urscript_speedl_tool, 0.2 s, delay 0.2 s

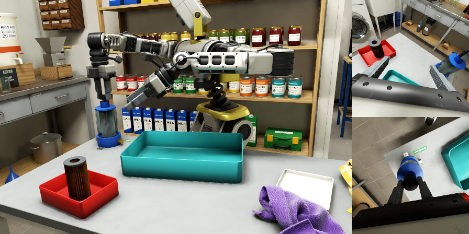R -292 221 1093, 0 100 0, 83 0 -56, 37. L -156 203 881, -83 54 -10, -11 0 99, 109. Base. Camera 421, -1 28 96, 100 5 0

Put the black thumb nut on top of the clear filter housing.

speedl(in_tool([0.000, 0.000, 0.000, 0.00, 0.00, 0.65]), a=5) # right
rq_move(193) # right
speedl(in_tool([0.000, 0.000, 0.000, 0.00, 0.00, 0.00]), a=5) # left
rq_move(3) # left
set_base([0.000, 0.000, 0.00])
